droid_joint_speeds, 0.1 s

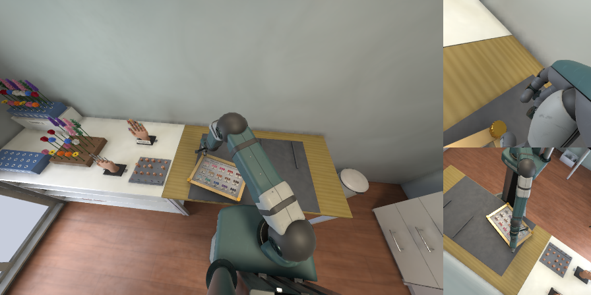R joints -34 66 91 -15 17, 562 372 103, -6 17 -98, 94 35 0, 29, tips 16 16 107, 16 78 107, 7 43 74. Torso joints 807. Base. Camera 11 181 967, 56 6 -83, 11 -99 0

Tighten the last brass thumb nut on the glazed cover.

[0.02, -0.52, 0.91, -0.41, -0.28, 0.69, 0.000, 0.000, 0.000, 0.000, 0.000, 0.000, 0.000, 0.000, 0.000, -0.001, 0.000, 0.000, 0.00]
